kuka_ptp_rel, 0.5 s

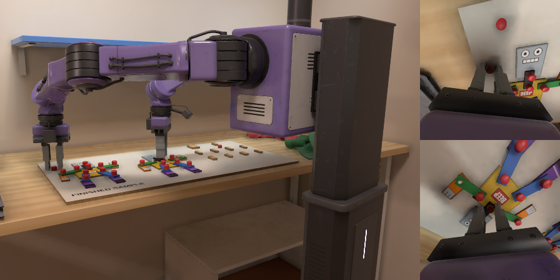R joints 106 -17 56 69 -37 -73 48, 452 141 41, 0 0 -100, -70 71 0, 24. L joints 88 55 76 66 69 89 -46, 584 438 25, 0 0 -100, -50 -87 0, 24. Torso joints 716. Base. Camera -518 834 321, 72 -67 -19, -68 -73 1

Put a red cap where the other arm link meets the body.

R: PTP_REL {A1 5.56, A2 12.35, A3 -1.05, A4 14.10, A5 -2.57, A6 3.17, A7 -1.82}
L: PTP_REL {A1 -0.16, A2 -0.23, A3 -0.01, A4 -0.37, A5 0.12, A6 -0.05, A7 -0.11}
L: GRIP(0.0)
